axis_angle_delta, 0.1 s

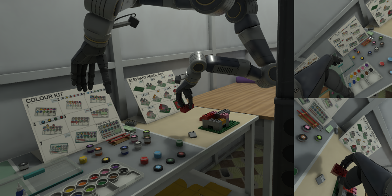R 305 -105 149, -11 -19 -97, 92 -40 -2, 26, tips 15 27 124, 24 68 125, 7 68 125, -10 43 56, -22 42 51. L 363 400 330, 0 0 -100, -95 30 0, 96, tips 15 12 123, 21 -106 124, 4 -106 125, -13 -107 122, -28 -104 102. Base. Camera -95 856 422, 53 -82 -21, -85 -52 -9

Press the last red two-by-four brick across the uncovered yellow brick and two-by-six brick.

right position: -4.7 -1.0 0.0; rotation: -0.41 -0.85 -0.33 5.0; gripper: 1.1; thumb: 0.3 2.8 -1.0; index: -0.2 -1.5 -0.4; middle: -0.1 -1.4 -0.5; ring: 0.0 0.0 0.0; little: 0.0 0.0 0.0
left position: 0.0 0.0 0.0; thumb: 0.0 0.0 0.0
base: 0.0 0.0 0.0
